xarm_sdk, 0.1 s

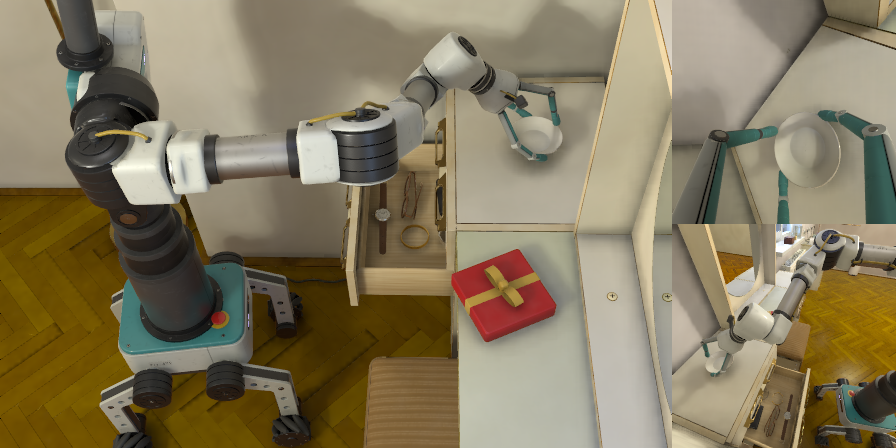R 835 68 334, 67 3 -74, -74 -3 -67, 84, tips 0 -18 199, 56 32 200, -56 31 200. Camera 437 -1070 1566, -3 61 -79, 99 -7 -9
arm.set_servo_cartesian([835.0, 68.3, 333.6, -137.7, 0.0, -87.6])
arm.set_gripper_position(410)
arm.move_thumb(0.0, -17.6, 199.2)
arm.move_index(56.3, 31.6, 199.9)
arm.move_middle(-55.7, 30.7, 199.6)

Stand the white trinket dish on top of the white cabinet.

arm.set_servo_cartesian([838.0, 70.0, 318.8, -137.6, 0.1, -87.5])
arm.set_gripper_position(336)
arm.move_thumb(0.0, -17.5, 199.2)
arm.move_index(38.1, 28.0, 200.4)
arm.move_middle(-37.6, 27.8, 199.5)
